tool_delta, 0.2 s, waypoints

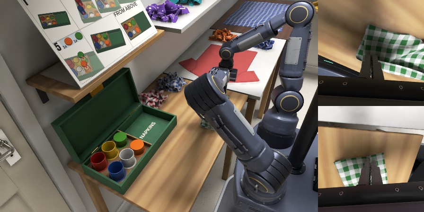R 279 756 1021, 0 100 0, 93 0 -37, 2. L 198 755 806, 0 100 0, 13 0 99, 3. Base. Camera 802, -5 64 77, 100 8 0

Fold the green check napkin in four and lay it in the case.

R500484477500500500503 L520506475500500502503 B500500500
